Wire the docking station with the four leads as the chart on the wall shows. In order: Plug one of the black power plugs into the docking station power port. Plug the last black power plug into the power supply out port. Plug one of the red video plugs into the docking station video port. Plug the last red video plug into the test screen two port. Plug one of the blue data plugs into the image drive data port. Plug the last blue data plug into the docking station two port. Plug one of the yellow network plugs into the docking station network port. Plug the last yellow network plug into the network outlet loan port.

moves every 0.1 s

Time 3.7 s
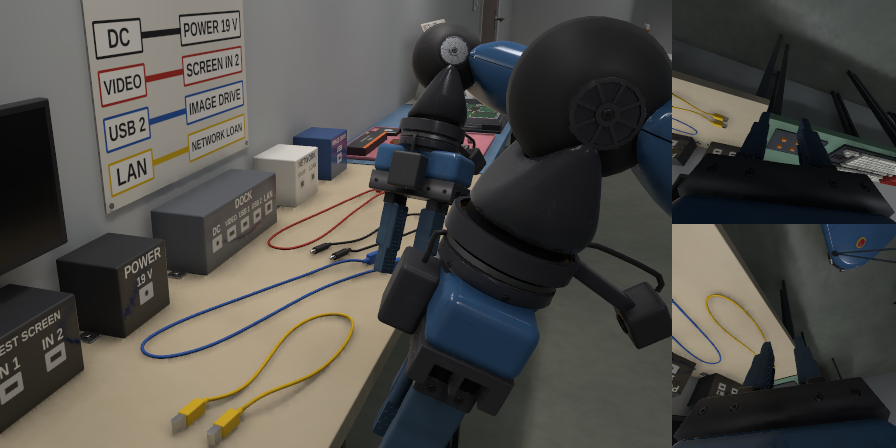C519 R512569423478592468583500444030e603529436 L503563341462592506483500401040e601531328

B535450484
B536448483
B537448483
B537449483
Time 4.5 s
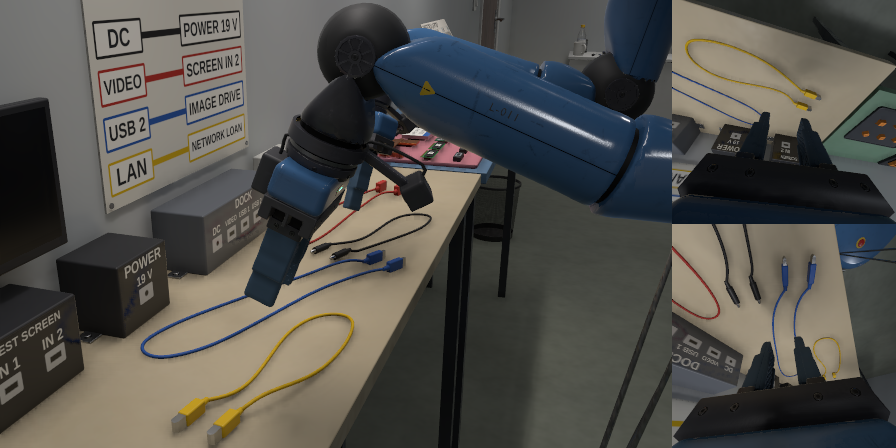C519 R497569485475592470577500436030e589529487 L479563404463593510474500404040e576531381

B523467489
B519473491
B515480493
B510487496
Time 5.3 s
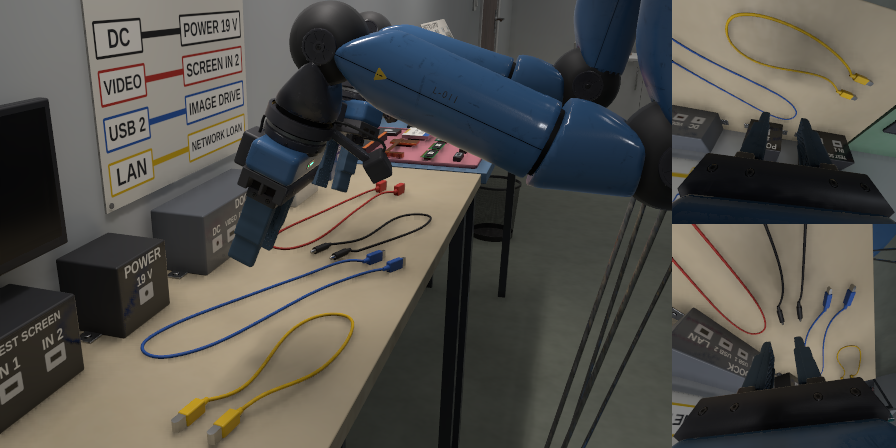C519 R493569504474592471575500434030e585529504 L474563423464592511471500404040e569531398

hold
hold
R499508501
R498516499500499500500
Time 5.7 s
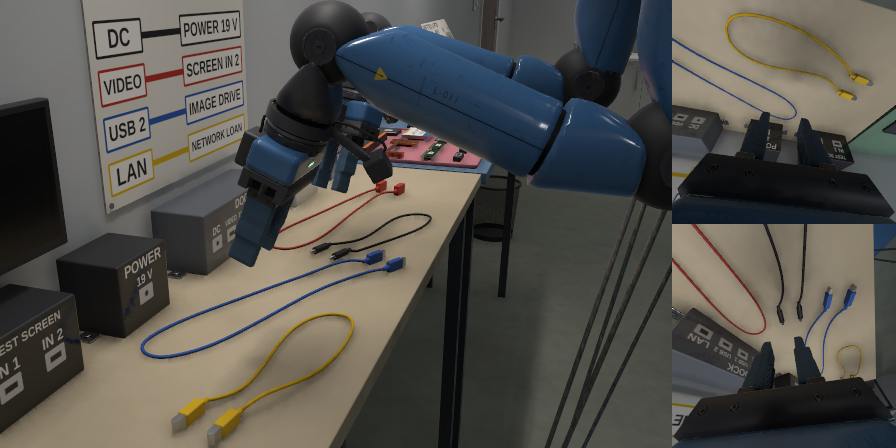C519 R493570504474592471575500434030e586529504 L474563424464593511471500404040e569531398

R497525498
R496530498500499500500
R496529498
R497525499500499500500
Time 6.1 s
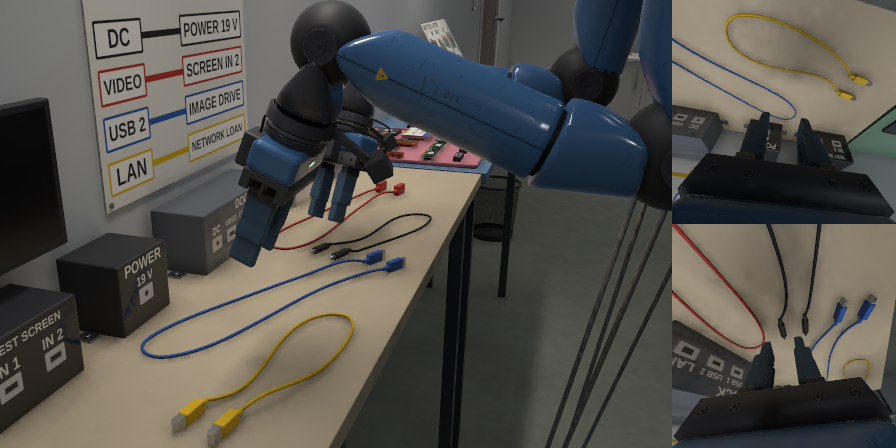C519 R492582503475592470576500435030e584529504 L474563423464592511471500404040e570531398

R498520499
R498516498
R498514498
R499512498
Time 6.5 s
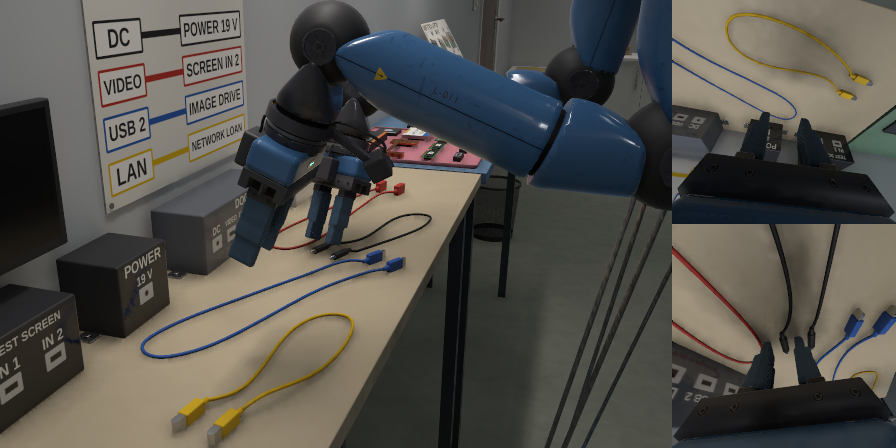C519 R491591502475592470577500436030e583529504 L474563423464592511471500404040e569531398

R499506499
hold
R500500500
R500500500500500500470
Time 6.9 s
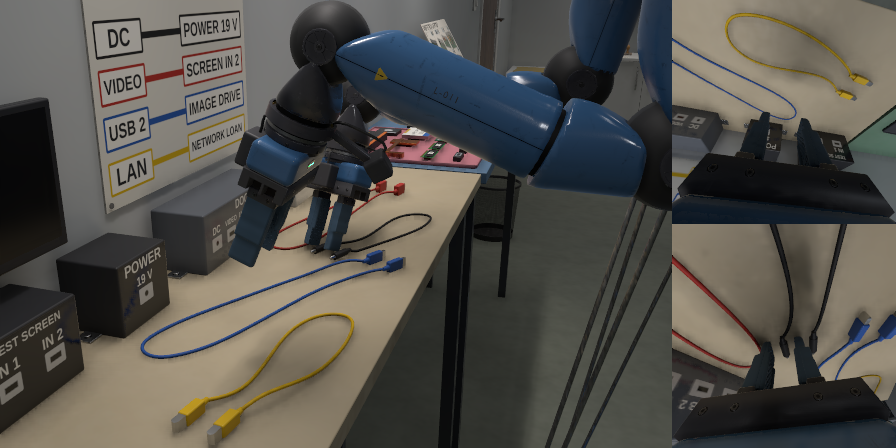C519 R490592502475592470577500436030e583529504 L474563423464592511471500404040e569531398

hold
hold
hold
hold
hold
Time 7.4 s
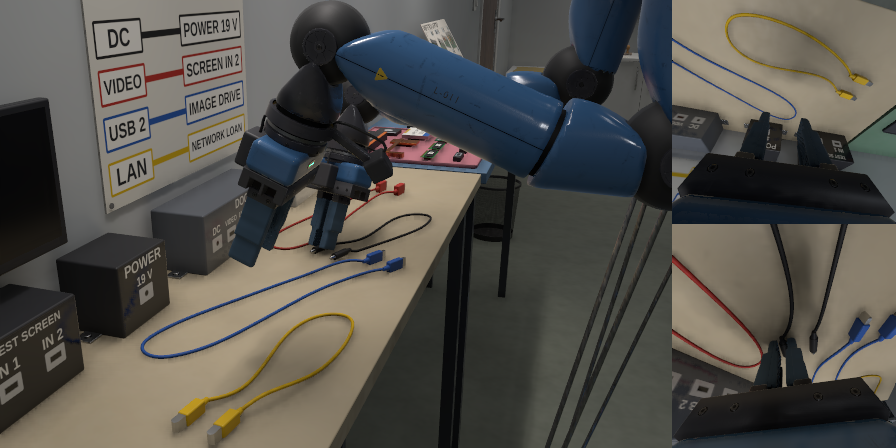C519 R490592502475592470577500436010e583529504 L474563423464592511471500404040e569531398

hold
hold
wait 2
R500492500
R500484500
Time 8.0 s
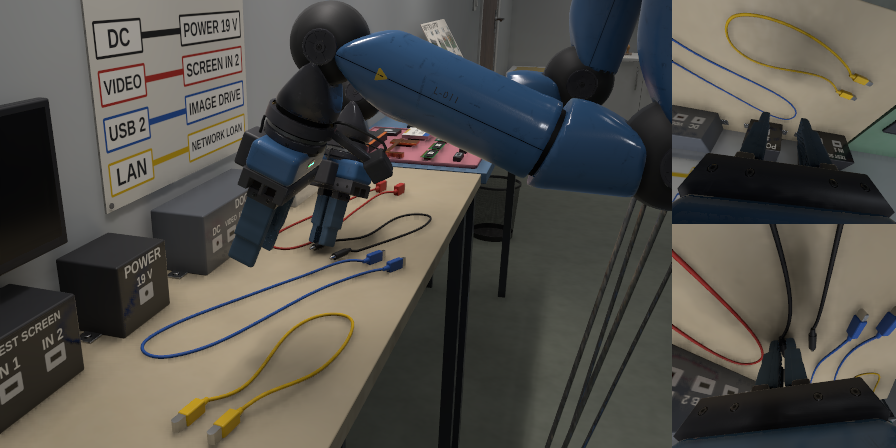C519 R490590502475592470577500436009e583529504 L474563423464593511471500404040e569531398

R499475499500503500500
R496470497500507500500
R492478494500513500500
R488489493499519500500
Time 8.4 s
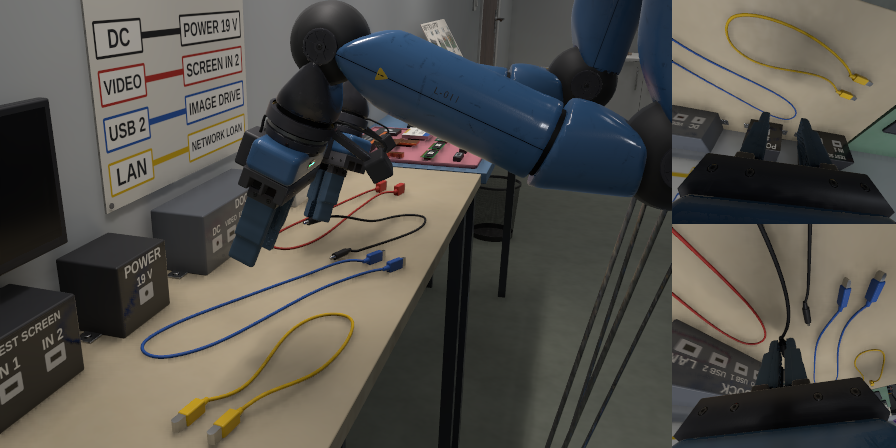C519 R488580500471592474566500425009e584529503 L474563423464592511471500404040e569531398

R485494491499524500500
R483493490500528499500
R483493490501529499500
R483492490500529500500
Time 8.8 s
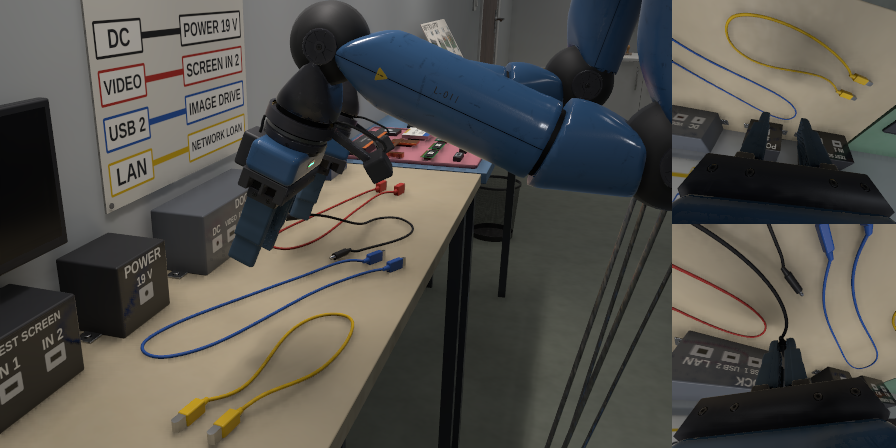C519 R481577496464593488530500404009e582529501 L474563423464593511471500404040e569531398

R484493490500529500500
R485493490500529500500
R487494491500526500500
R489495492500522500500
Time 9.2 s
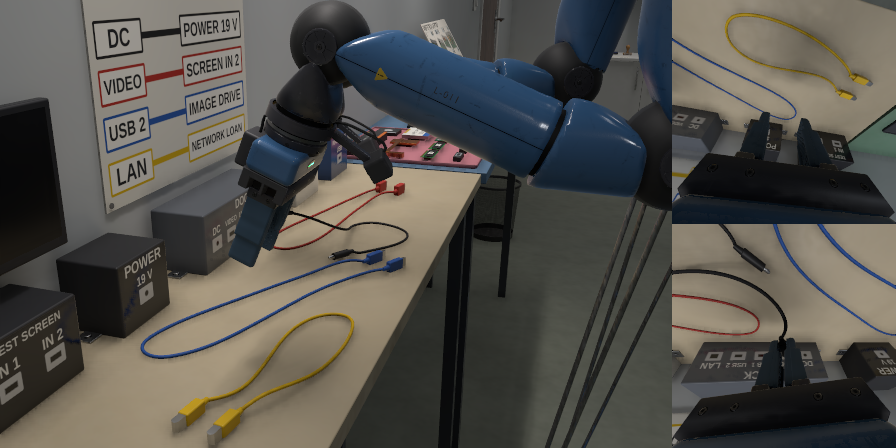C519 R474574492462593504489500401009e576527498 L474563423464592511471500404040e569531398

R491495494500518500500
R493496495500514499500
R495497497500510499500
R497498498500506500500
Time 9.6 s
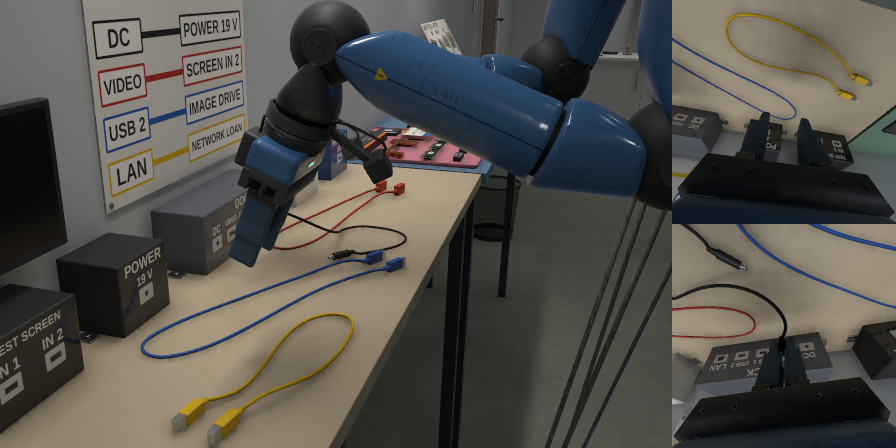C519 R471573490464593511470500405009e571525496 L474563423464592511471500404040e569531398

R499499499499503500500
hold
R501500500500500500500
R501500500
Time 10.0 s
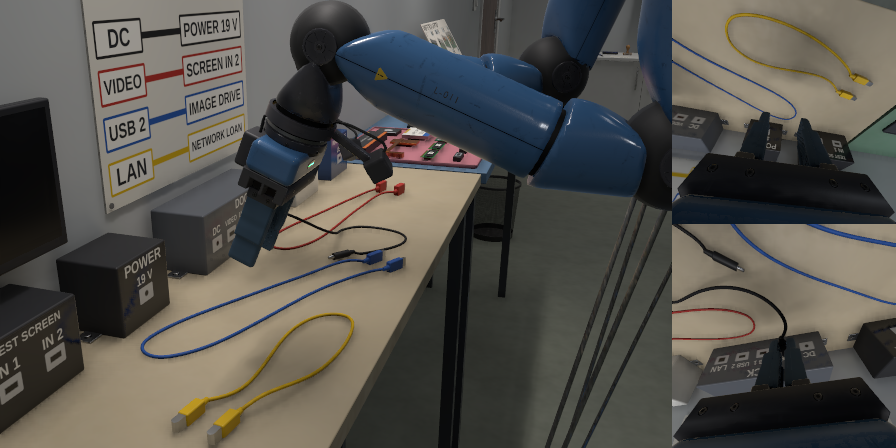C519 R471573490465593511468499405009e571525496 L474563423464592511471500404040e569531398

hold
hold
R496502494
R491504488
R487506484
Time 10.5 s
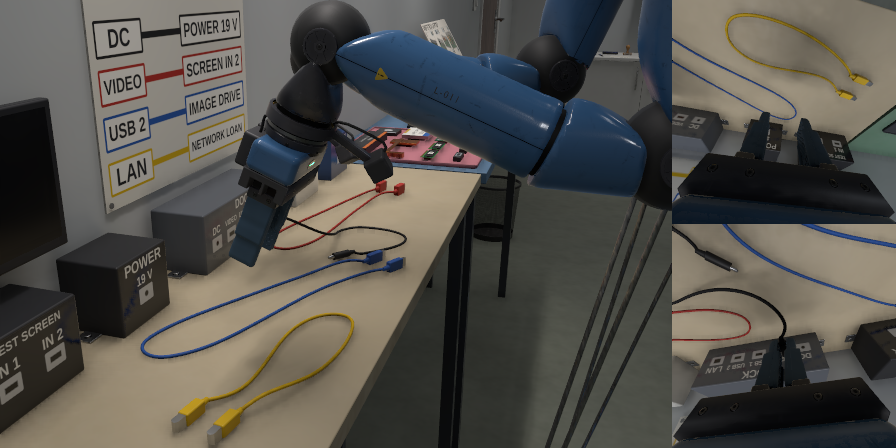C519 R469574487465593512468500405009e569524494 L474563423464592511471500404040e569531398

R486509482500501500500
R489512487
R492514495
R494515500
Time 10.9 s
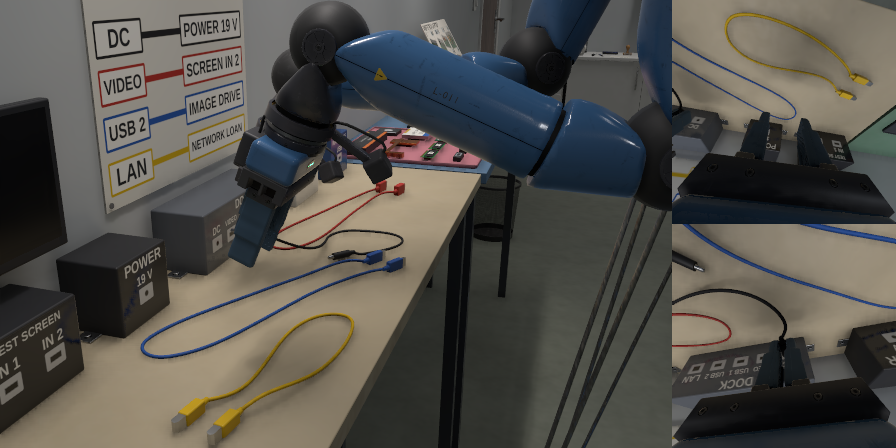C519 R464579482465593512467500406009e563522492 L473563423464593511471500404040e569531398

R495514502
R494509502
R494505502
R494502502
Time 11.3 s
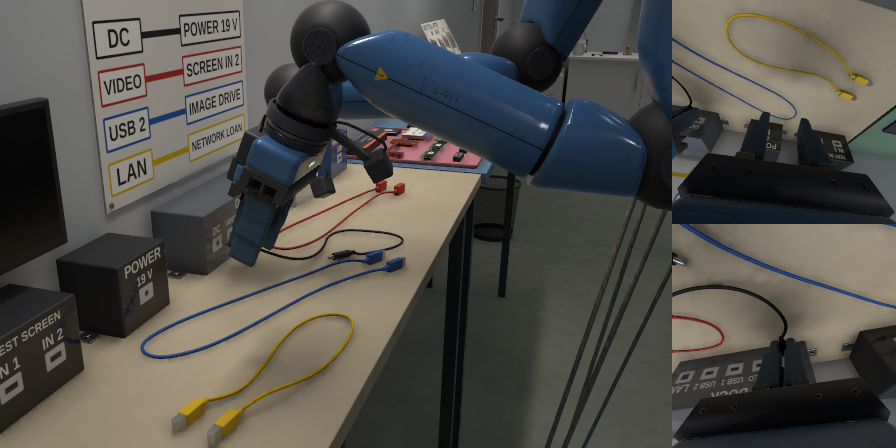C519 R462584483465593512467500406009e560520492 L474563423464592511471500404040e569531398

R493500503
R493500503
R493500503
R493500503
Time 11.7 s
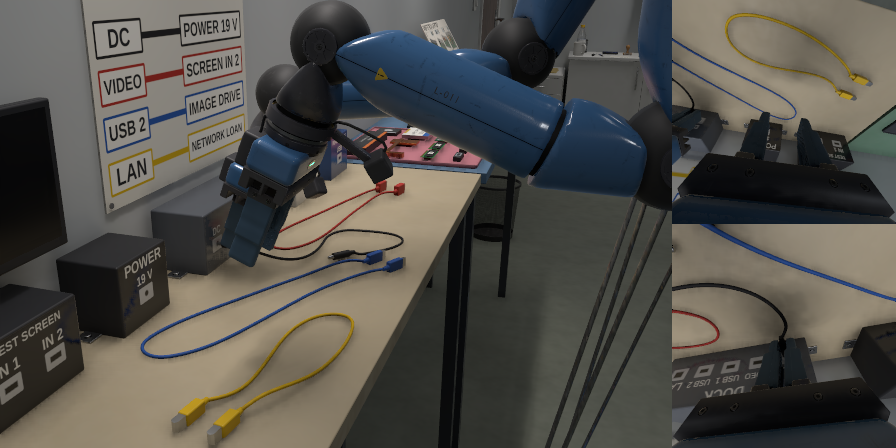C519 R459584484465593512468500405009e557519492 L474563423464592511471500404040e570531398

R491500504
R490500504501500501500
R489500504
R489500504
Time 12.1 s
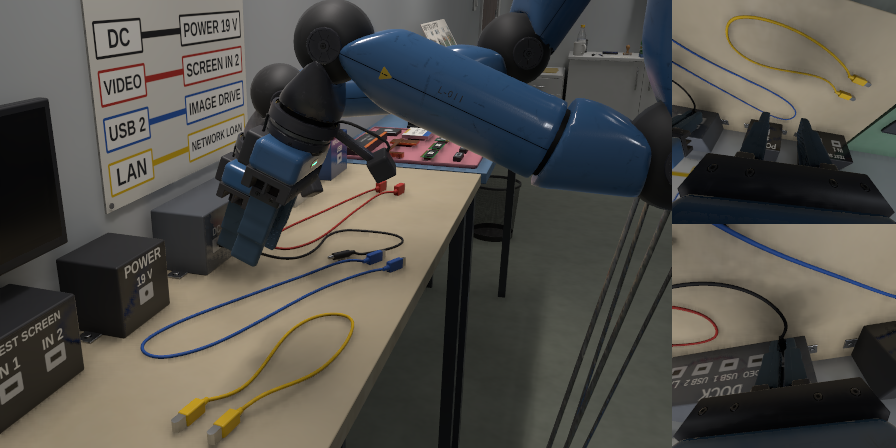C519 R458584484466593512468501405009e555517492 L474563423463592511471500404040e570531398

R490500504
R496500502
R499500501
R501500500
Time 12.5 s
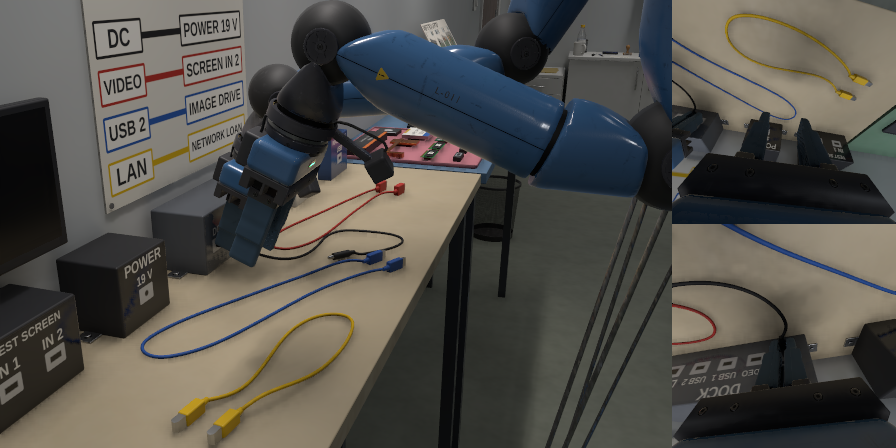C519 R457584484465593512468500405009e555518492 L474563423464592511471500404040e569531398

R503500500
hold
hold
hold
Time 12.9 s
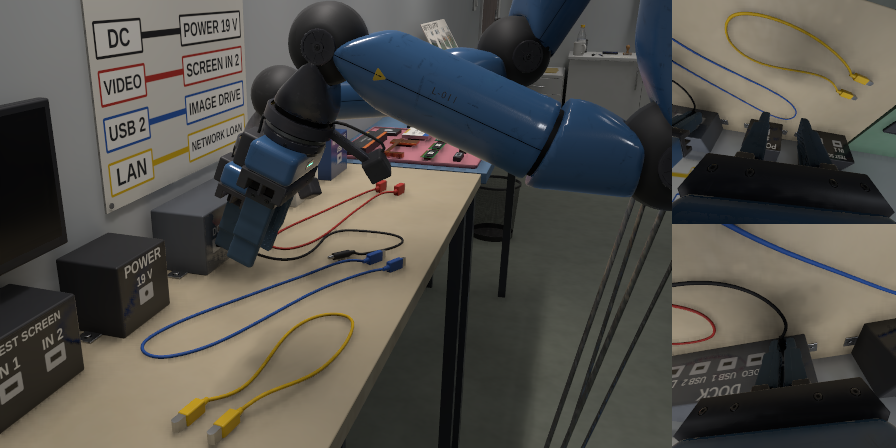C519 R457584484464593512468500405009e556518492 L473563423464593511471500404040e569531398

R501499500
R500500500500500499512
hold
R500500501
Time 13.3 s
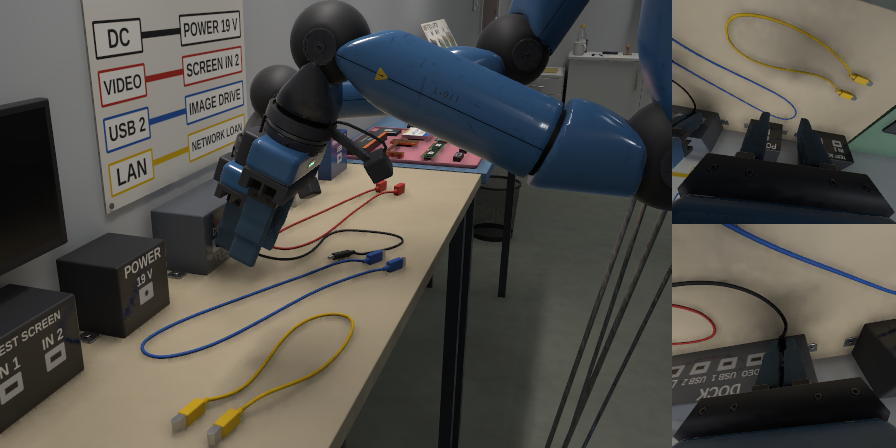C519 R457584484465593512468500405009e555518492 L474563423464592511471500404040e569531398

hold
hold
hold
R501498500 L501500501500500500490
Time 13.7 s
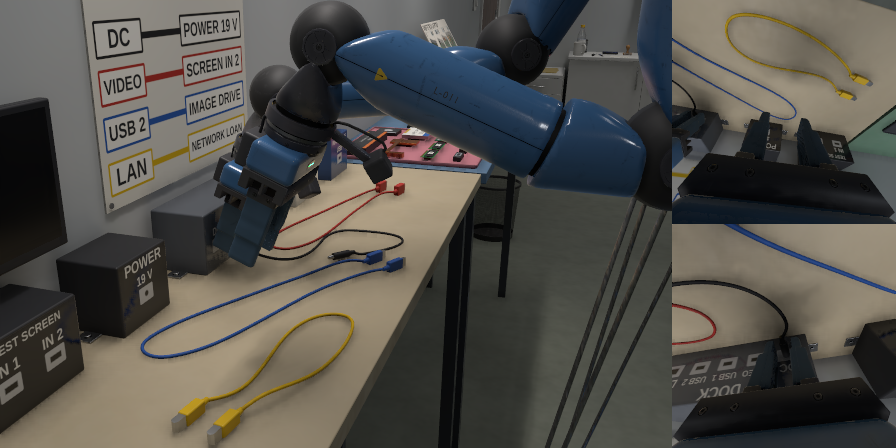C519 R457584484465593512468500405021e555518492 L474563423464593511471500404040e570531398

R502492499 L503500506501498499500
R503484499 L505500513503495499500
R507475501 L507499521505492498500
R513470506 L510499529506489497500
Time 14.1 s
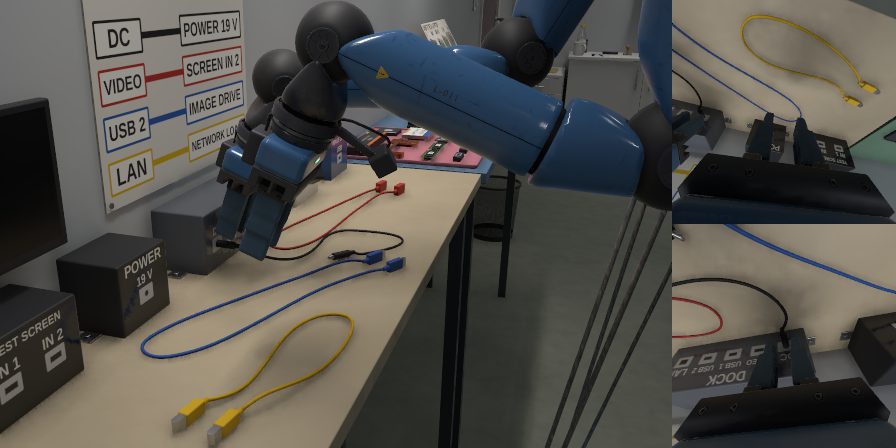C519 R459578484465593512468500405021e558519492 L475563429465593512478504403030e569531398

R522477519500501500500 L513500536507486497500
R529487532500502500500 L514500540508485497500
R533493538500502500500 L514500541508485496500
R534494540500502500500 L514501541507484496500
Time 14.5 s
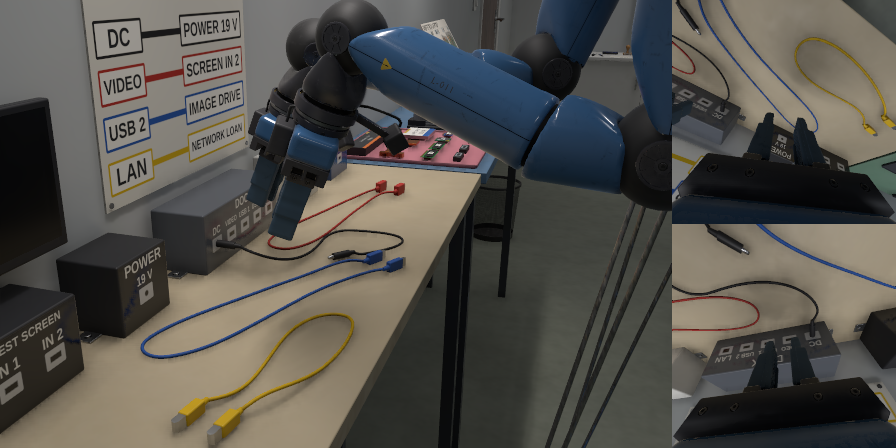C519 R470570496465593513466500406021e570525497 L481564446466593515500516401030e567531398

R534495539500503500500 L514503541506483497500
R533496538 L514505541504483497500
R533496539501502500500 L514507540502483498500
R534496539501502500500 L514509538500483498500
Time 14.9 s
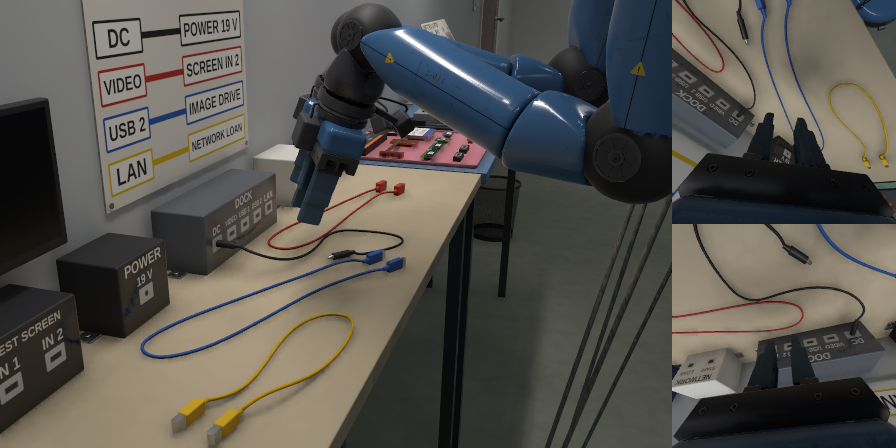C519 R485568514465593514463500407021e584529501 L487566464466593511526520406030e562531403

R534495538500502500500 L514510536497483499500
R533495539500503500500 L513511535495483499500
R533496539 L513512533494483499500
R533496538501502500500 L512513531493484499500
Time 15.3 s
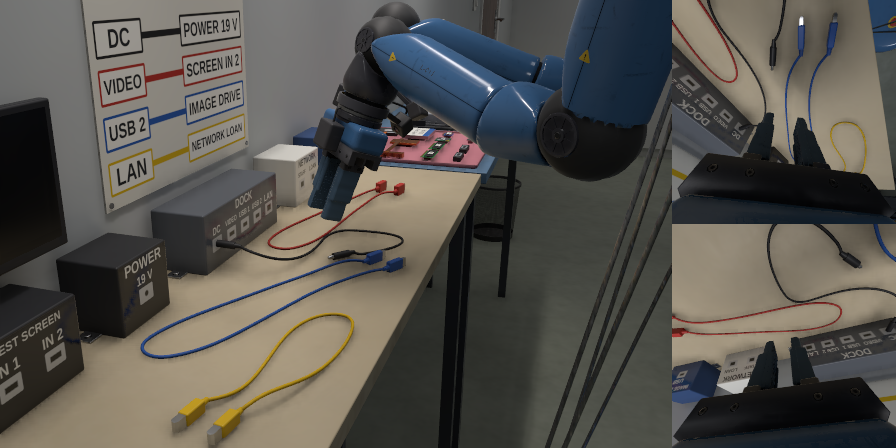C519 R500566531465592515460500408021e595531502 L492571479466594495551513415030e556528416

R533495538501502500500 L512513531493484498500
R532495537500502500500 L512512530493484498500
R529496534500502499500 L512510527493486499500
R525496529501502499500 L511509524494488500500
